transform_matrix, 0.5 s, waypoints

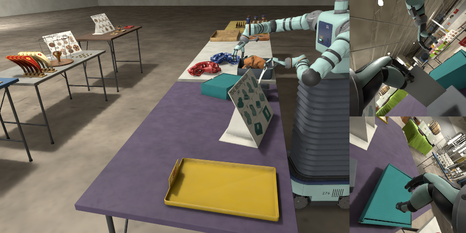R 557 -167 217, 0 0 -100, 86 51 0, 41, tips 13 12 105, 18 66 105, 4 66 105. L 412 -1 191, 73 -15 -66, -65 13 -75, 0, tips 13 -37 102, 18 -43 105, 2 -44 105. Base. Camera 835 1721 698, 9 -90 -43, -100 -7 -6
right matrix: -0.512 0.859 -0.003 0.557 0.859 0.512 -0.002 -0.167 -0.001 -0.004 -1.000 0.217; gripper: 0.041; thumb: 0.013 0.012 0.105; index: 0.018 0.066 0.105; middle: 0.004 0.066 0.105
left matrix: -0.199 -0.651 0.732 0.412 -0.980 0.133 -0.148 -0.001 -0.001 -0.747 -0.665 0.191; gripper: 0.000; thumb: 0.013 -0.037 0.102; index: 0.018 -0.043 0.105; middle: 0.002 -0.044 0.105
base: 0.000 0.000 0.000

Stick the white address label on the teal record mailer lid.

right matrix: -0.509 0.861 0.000 0.577 0.861 0.509 -0.004 -0.201 -0.003 -0.003 -1.000 0.178; middle: 0.003 0.066 0.105
left matrix: -0.318 -0.617 0.720 0.477 -0.948 0.208 -0.241 -0.039 -0.001 -0.759 -0.651 0.199; thumb: 0.018 -0.066 0.084; index: 0.015 -0.017 0.089; middle: 0.005 -0.031 0.097
base: 0.000 -0.001 0.001
